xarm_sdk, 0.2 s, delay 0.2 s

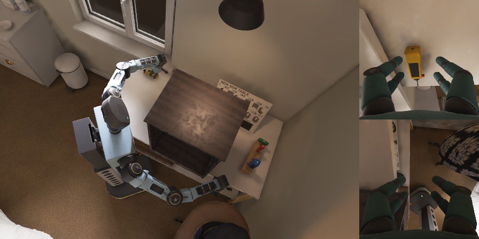R 554 -436 831, 0 0 -100, -65 -76 0, 50, tips 18 -33 131, 19 33 131, -19 33 132, -19 -33 131. L 448 570 819, -17 19 -97, -75 -66 1, 64, tips 19 40 131, 19 -40 131, -19 -40 131, -19 40 131. Base. Camera 133 -518 2448, 21 35 -91, 94 -34 8
right.set_servo_cartesian([554.0, -436.0, 831.5, -179.8, 0.0, -40.7])
right.set_gripper_position(384)
right.move_thumb(18.2, -33.4, 131.0)
right.move_index(18.6, 33.3, 131.0)
right.move_middle(-18.6, 33.5, 131.5)
right.move_ring(-18.6, -32.7, 131.3)
left.set_servo_cartesian([447.8, 570.3, 819.1, 179.6, 14.9, -49.1])
left.set_gripper_position(486)
left.move_thumb(18.6, 40.2, 131.3)
left.move_index(18.6, -39.9, 130.8)
left.move_middle(-18.6, -40.2, 130.8)
left.move_ring(-18.6, 39.8, 131.2)
base.move(0.0, 0.0, 0.0)

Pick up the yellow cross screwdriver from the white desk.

right.set_servo_cartesian([553.7, -435.8, 831.4, -179.8, 0.0, -40.7])
right.set_gripper_position(382)
right.move_thumb(18.1, -33.3, 131.1)
right.move_index(18.6, 33.0, 131.0)
right.move_middle(-18.6, 33.3, 131.6)
right.move_ring(-18.6, -32.8, 131.4)
left.set_servo_cartesian([430.9, 606.9, 824.7, 180.2, 14.7, -44.2])
left.set_gripper_position(484)
left.move_thumb(18.5, 40.1, 131.3)
left.move_index(18.6, -39.7, 130.8)
left.move_middle(-18.6, -40.9, 130.5)
left.move_ring(-18.6, 39.6, 131.2)
base.move(0.0, 0.2, 0.0)
